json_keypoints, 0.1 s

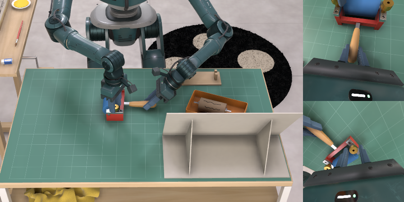R 592 -77 70, 0 0 -100, 84 -54 0, 32. L 541 44 19, 6 -69 -72, -98 10 -18, 25. Base. Camera 1904 -114 1344, -72 9 -69, 11 99 2
{"right": {"points": [592.3, -77.6, 189.6, 569.8, -63.3, 69.7, 613.9, -91.7, 69.5]}, "left": {"points": [533.4, 126.9, 105.4, 518.6, 46.4, 14.8, 562.6, 41.7, 22.9]}, "base": [0.0, 0.0, 0.000]}

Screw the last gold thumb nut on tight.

{"right": {"points": [592.4, -77.5, 189.7, 566.7, -70.3, 69.8, 617.2, -84.8, 69.6]}, "left": {"points": [533.3, 126.9, 105.2, 530.7, 45.0, 17.0, 550.6, 42.9, 20.7]}, "base": [0.1, -0.1, 0.000]}
